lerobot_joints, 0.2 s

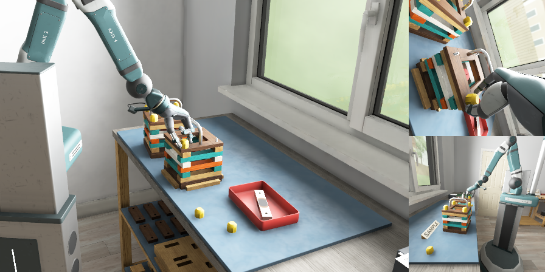R joints 68 12 142 -19 -35, 215 -404 173, -24 -32 -92, 75 -66 4, 18, tips 15 24 125, 15 70 126, 7 43 74. Torso joints 663. Base. Camera -1036 -507 714, 92 3 -38, 4 -100 3
{"j1.pos": 68.1, "j2.pos": 12.0, "j3.pos": 142.5, "j4.pos": -19.3, "j5.pos": -34.7, "grip.pos": 19, "thumb_x.pos": 15.0, "thumb_y.pos": 23.7, "thumb_z.pos": 124.7, "index_x.pos": 15.1, "index_y.pos": 69.7, "index_z.pos": 125.7, "middle_x.pos": 6.5, "middle_y.pos": 43.3, "middle_z.pos": 73.8, "t1.pos": 662.7, "forward.pos": 0.0, "left.pos": 0.0, "turn_left.pos": 0.0}

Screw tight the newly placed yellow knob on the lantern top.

{"j1.pos": 68.1, "j2.pos": 12.1, "j3.pos": 142.5, "j4.pos": -19.3, "j5.pos": -34.7, "grip.pos": 13, "thumb_x.pos": 15.0, "thumb_y.pos": 29.7, "thumb_z.pos": 124.7, "index_x.pos": 15.1, "index_y.pos": 63.7, "index_z.pos": 125.7, "middle_x.pos": 6.4, "middle_y.pos": 43.4, "middle_z.pos": 73.3, "t1.pos": 662.7, "forward.pos": 0.0, "left.pos": 0.0, "turn_left.pos": 0.0}
